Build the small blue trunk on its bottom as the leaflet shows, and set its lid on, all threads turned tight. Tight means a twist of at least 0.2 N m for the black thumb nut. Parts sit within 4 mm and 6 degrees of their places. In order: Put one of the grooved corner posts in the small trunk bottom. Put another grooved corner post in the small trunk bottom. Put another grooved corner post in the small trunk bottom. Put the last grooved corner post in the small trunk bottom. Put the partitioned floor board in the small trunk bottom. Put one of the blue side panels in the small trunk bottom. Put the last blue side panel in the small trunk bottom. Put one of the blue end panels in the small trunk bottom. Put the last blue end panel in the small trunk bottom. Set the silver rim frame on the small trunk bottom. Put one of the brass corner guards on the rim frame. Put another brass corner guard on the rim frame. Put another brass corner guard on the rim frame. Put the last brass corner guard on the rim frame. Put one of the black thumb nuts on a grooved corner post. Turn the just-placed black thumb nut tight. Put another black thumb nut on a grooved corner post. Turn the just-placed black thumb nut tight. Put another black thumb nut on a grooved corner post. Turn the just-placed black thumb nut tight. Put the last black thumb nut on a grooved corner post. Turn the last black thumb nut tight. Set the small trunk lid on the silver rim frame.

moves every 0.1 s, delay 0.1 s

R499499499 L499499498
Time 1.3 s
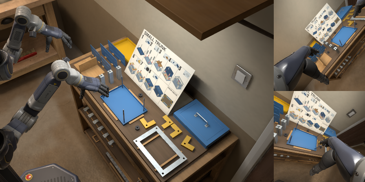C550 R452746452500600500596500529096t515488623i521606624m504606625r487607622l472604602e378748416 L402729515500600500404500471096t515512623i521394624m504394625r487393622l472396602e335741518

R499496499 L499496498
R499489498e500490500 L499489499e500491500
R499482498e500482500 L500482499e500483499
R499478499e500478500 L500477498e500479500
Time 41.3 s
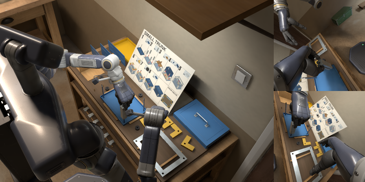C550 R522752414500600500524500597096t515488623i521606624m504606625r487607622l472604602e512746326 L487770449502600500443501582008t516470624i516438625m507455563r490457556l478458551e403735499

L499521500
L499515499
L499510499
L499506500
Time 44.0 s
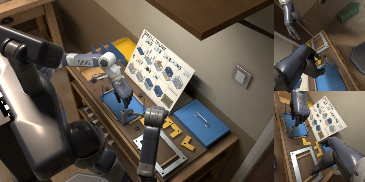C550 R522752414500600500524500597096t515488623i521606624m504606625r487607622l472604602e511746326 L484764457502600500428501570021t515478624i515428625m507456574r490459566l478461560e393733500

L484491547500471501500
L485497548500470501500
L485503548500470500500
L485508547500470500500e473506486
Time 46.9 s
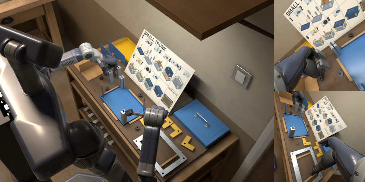C550 R522752414500600500524500597096t515488623i521606624m504606625r487607622l472604602e511746326 L464780522500600500419500442018t515477624i515430625m507456574r490460566l478461560e369744484

Lt500496500i500503500
Li500504500
Lt500497500
Lt500497500i500504500
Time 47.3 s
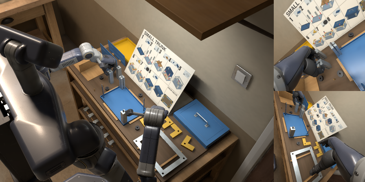C550 R522752414500600500524500597096t515488623i521606624m504606625r487607622l472604602e511746326 L464780522500600500419500442012t515472624i516434625m507456574r490460566l478461560e369744484

Lt500496500i500504500
Lt500496499i500504499
Lt501483495i502516495m500500498r500500498l501499498
Lt503472489i505527488m500500497r500500497
Lt503469487i505530486m500500497l501500497
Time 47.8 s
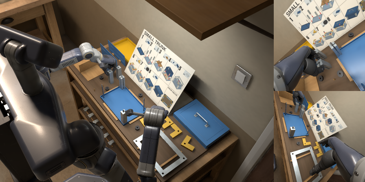C550 R522752414500600500524500597096t515488623i521606624m504606625r487607622l472604602e511746326 L464780522500600500419500442009t515470624i515436625m507456573r490460566l479461559e369744484

Lt503468487i506531486m500500497r500500497l500500497
Lm500500497r500500497
L500497499t504469486m500500497r500500497l500500498
L500493499m500500497r500500497l501499498
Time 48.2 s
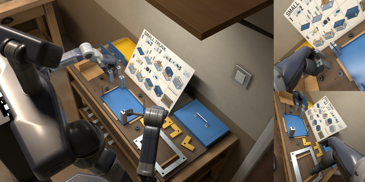C550 R522752414500600500524500597096t515488623i521606624m504606625r487607622l472604602e511746326 L464780522500600500419500442007t514469624i516437625m507456569r490460562l479460556e369744484

L499487499
L499483499m500500497r500499497l500499498
L500482499
L500484500m500500497l500500498
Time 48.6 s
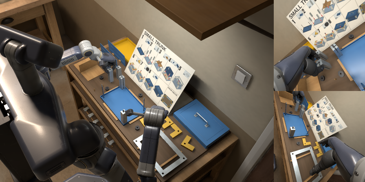C550 R522752414500600500524500597096t515488623i521606624m504606625r487607622l472604602e511746326 L464774522500600500419500442007t515468624i515436625m507456566r491459558l479459553e370742486

L499489499
Lm500499498r499499499l500499499
L500498499
hold
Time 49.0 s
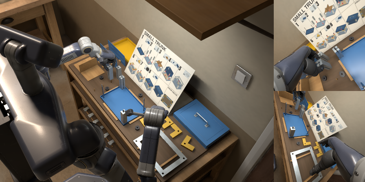C550 R522752414500600500524500597096t515488623i521606624m504606625r487607622l472604602e511746326 L464771522500600500419500442007t515468624i515436625m507455563r490459557l479459551e370741487

L499499499t504470487r500498499
L500498496
L502496492
L506491484
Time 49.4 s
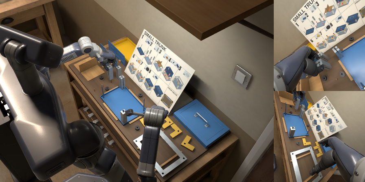C550 R522752414500600500524500597096t515488623i521606624m504606625r487607622l472604602e511746326 L464770521500600500419500442008t515468624i515436625m507455563r490457556l478458551e370741487

L510485474e507497507
L514480464e512495511
L517477458e519495514
L518475455500500499500e526495515
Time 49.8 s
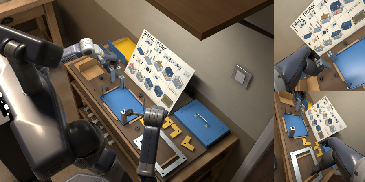C550 R522752414500600500524500597096t515488623i521606624m504606625r487607622l472604602e511746326 L470763509500600500419500442008t515468624i515436625m507455563r490457556l478458551e376739492

L518475454e532493517
L519476455e540490518
L521477457500501500500e547488516
L526481460e552486513
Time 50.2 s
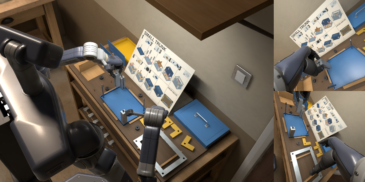C550 R522752414500600500524500597096t515488623i521606624m504606625r487607622l472604602e512746326 L477754491501600500419501442008t515468624i515436625m507455563r490457556l478458551e387737497

L533486465e556486509
L540492471e557487503
L546496476e554488497
L546498480e548489493
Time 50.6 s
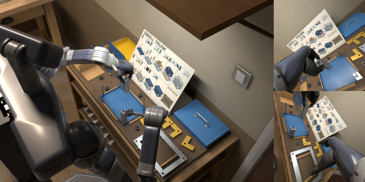C550 R522752414500600500524500597096t515488623i521606624m504606625r487607622l472604602e512746326 L492748476501600500418501442008t515468624i515436625m507455563r490457556l478458551e412731501

L540500483e539491491
L529500487500500498500e527494492
L518499493
L508499497
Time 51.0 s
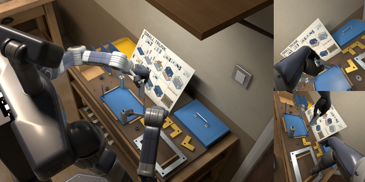C550 R522752414500600500524500597096t515488623i521606624m504606625r487607622l472604602e511746326 L511747468501600500418501442008t515468624i515436625m507455563r490457556l478458551e431726497

L502499499
hold
hold
hold
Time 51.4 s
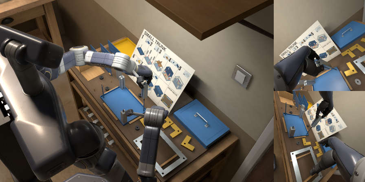C550 R522752414500600500524500597096t515488623i521606624m504606625r487607622l472604602e511746326 L513747467502600500419502442008t515468624i515436625m507455563r490457556l478458551e432726497

hold
hold
L498499500
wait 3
L499500500
L498502500500501500500
L498503500
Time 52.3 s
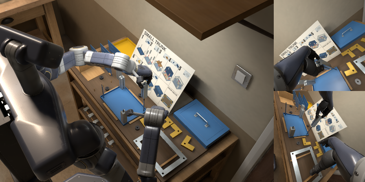C550 R522752414500600500524500597096t515488623i521606624m504606625r487607622l472604602e512746326 L512748468502600500418502442008t515468624i515436625m507455563r490457556l478458551e431726497

L499504499
L499504499
L499504500
L499504500
